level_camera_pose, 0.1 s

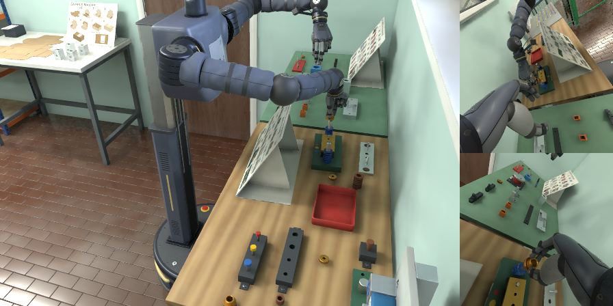R 380 733 1333, 0 100 0, 48 0 88, 16, tips 14 29 124, 25 60 126, 7 60 126, -10 43 56, -22 42 51. L 351 579 1565, 0 100 0, -1 0 100, 57, tips 15 -11 124, 24 -82 125, 6 -83 126, -10 -40 66, -21 -40 59. Base. Camera 1672, -2 56 83, 100 4 0
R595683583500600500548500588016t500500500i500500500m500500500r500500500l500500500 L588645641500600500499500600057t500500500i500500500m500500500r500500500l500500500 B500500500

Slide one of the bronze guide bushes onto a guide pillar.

R595683583500600500548500588002t502511497i498491497m500497499l501499500 L588645641500600500499500600056
